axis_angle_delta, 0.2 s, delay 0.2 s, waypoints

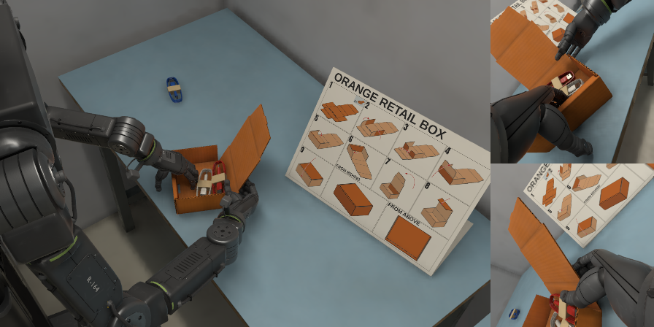R 472 14 864, 3 99 -12, 95 -7 -31, 23, tips 12 22 104, 18 58 105, 3 56 105, -11 57 102, -23 58 92. L 349 100 816, -3 1 -100, -96 28 4, 69, tips 13 1 105, 17 -81 105, 4 -80 104, -11 -81 102, -23 -81 90. Base. Camera 161 -747 1878, 27 60 -75, 91 -41 0

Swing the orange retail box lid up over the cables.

right position: -0.3 -0.4 0.3; rotation: -0.21 -0.17 -0.96 3.9; gripper: 2.1; thumb: 0.0 0.0 0.0; index: 0.0 -0.5 0.0; middle: 0.0 0.0 0.0; little: 0.0 0.0 0.0
left position: -0.1 0.0 -0.5; rotation: 0.46 0.83 0.31 1.1; gripper: 6.9; thumb: 0.0 0.0 0.0; index: 0.0 0.0 0.0; middle: 0.0 0.0 0.2; ring: 0.0 0.0 0.0; little: 0.0 0.0 0.0
base: 0.0 0.0 0.0
